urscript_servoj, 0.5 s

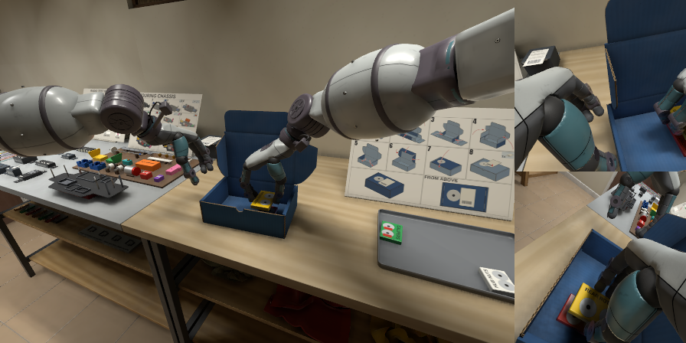R joints 95 36 -108 89 119 -44 -58, 653 -31 921, -2 0 -100, -8 100 0, 48, tips 21 20 153, 30 89 155, 6 89 155. L joints 54 55 -58 122 35 -65 82, 626 149 979, 5 -38 -92, -98 -19 3, 64, tips 21 -16 153, 30 -101 155, 6 -101 155. Torso joints 550. Base. Camera 116 -264 1279, 82 38 -43, 40 -92 -4
servoj([1.6574, 0.6237, -1.8809, 1.5618, 2.0728, -0.7634, -1.0175]) # right
rq_move(152) # right
set_thumb([0.021, 0.020, 0.153]) # right
set_index([0.030, 0.089, 0.155]) # right
set_middle([0.006, 0.089, 0.155]) # right
servoj([0.9361, 0.9632, -1.0080, 2.1258, 0.6178, -1.1329, 1.4303]) # left
rq_move(117) # left
set_thumb([0.021, -0.016, 0.153]) # left
set_index([0.030, -0.101, 0.155]) # left
set_middle([0.006, -0.101, 0.155]) # left
set_torso([0.550])
set_base([0.000, 0.000, 0.0000])

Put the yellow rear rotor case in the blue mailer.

servoj([1.6085, 0.6007, -1.8850, 1.5196, 2.0651, -0.7298, -1.0536]) # right
rq_move(183) # right
set_thumb([0.022, 0.025, 0.152]) # right
set_index([0.030, 0.086, 0.155]) # right
set_middle([0.006, 0.088, 0.154]) # right
servoj([0.9367, 0.9636, -1.0074, 2.1255, 0.6190, -1.1318, 1.4298]) # left
rq_move(118) # left
set_middle([0.006, -0.100, 0.155]) # left
set_base([0.000, 0.000, 0.0003])
